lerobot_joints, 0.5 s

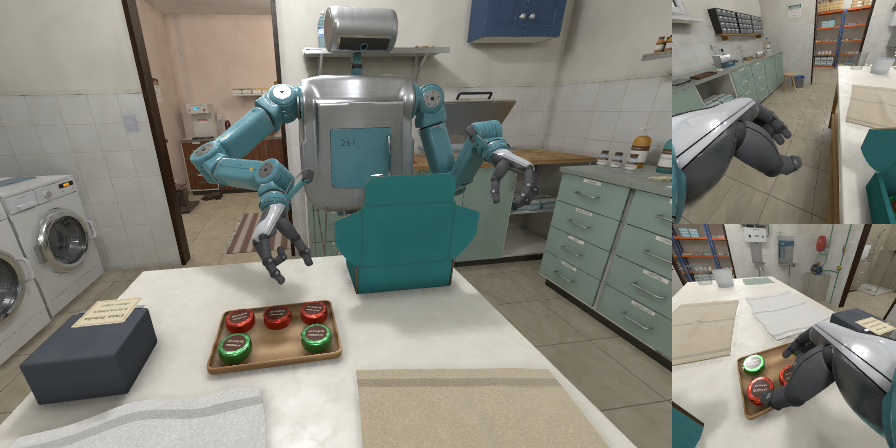R joints 48 47 -58 102 17 -59 114, 593 -230 100, 43 48 -77, 74 -68 -1, 41, tips 15 8 125, 15 85 125, 6 43 74. L joints 10 15 7 133 13 -85 56, 479 279 175, 44 -43 -79, -76 -64 -8, 32, tips 15 -23 125, 21 -70 125, 4 -70 125. Torso joints 382. Base. Camera 1116 -210 384, -93 11 -35, 13 99 -2
{"right_j1.pos": 47.9, "right_j2.pos": 46.7, "right_j3.pos": -58.2, "right_j4.pos": 101.7, "right_j5.pos": 16.8, "right_j6.pos": -58.8, "right_j7.pos": 114.5, "right_grip.pos": 43, "right_thumb_x.pos": 15.4, "right_thumb_y.pos": 7.8, "right_thumb_z.pos": 124.5, "right_index_x.pos": 15.0, "right_index_y.pos": 85.2, "right_index_z.pos": 125.2, "right_middle_x.pos": 6.1, "right_middle_y.pos": 43.2, "right_middle_z.pos": 74.2, "left_j1.pos": 10.0, "left_j2.pos": 15.2, "left_j3.pos": 7.4, "left_j4.pos": 133.5, "left_j5.pos": 13.3, "left_j6.pos": -85.0, "left_j7.pos": 55.7, "left_grip.pos": 33, "left_thumb_x.pos": 15.2, "left_thumb_y.pos": -23.5, "left_thumb_z.pos": 124.5, "left_index_x.pos": 21.1, "left_index_y.pos": -70.3, "left_index_z.pos": 125.5, "left_middle_x.pos": 4.1, "left_middle_y.pos": -70.0, "left_middle_z.pos": 125.3, "t1.pos": 382.3, "forward.pos": 0.0, "left.pos": 0.0, "turn_left.pos": 0.0}

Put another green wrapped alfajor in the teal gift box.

{"right_j1.pos": 55.4, "right_j2.pos": 33.3, "right_j3.pos": -60.8, "right_j4.pos": 74.4, "right_j5.pos": 20.4, "right_j6.pos": -45.9, "right_j7.pos": 104.9, "right_grip.pos": 43, "right_thumb_x.pos": 15.3, "right_thumb_y.pos": 7.8, "right_thumb_z.pos": 124.5, "right_index_x.pos": 15.0, "right_index_y.pos": 84.8, "right_index_z.pos": 125.2, "right_middle_x.pos": 6.1, "right_middle_y.pos": 43.0, "right_middle_z.pos": 73.4, "left_j1.pos": 10.0, "left_j2.pos": 15.2, "left_j3.pos": 7.4, "left_j4.pos": 133.6, "left_j5.pos": 13.2, "left_j6.pos": -85.1, "left_j7.pos": 55.7, "left_grip.pos": 33, "left_thumb_x.pos": 15.3, "left_thumb_y.pos": -23.5, "left_thumb_z.pos": 124.5, "left_index_x.pos": 21.1, "left_index_y.pos": -69.6, "left_index_z.pos": 125.7, "left_middle_x.pos": 4.1, "left_middle_y.pos": -70.0, "left_middle_z.pos": 125.4, "t1.pos": 382.5, "forward.pos": 0.0, "left.pos": 0.0, "turn_left.pos": 0.0}
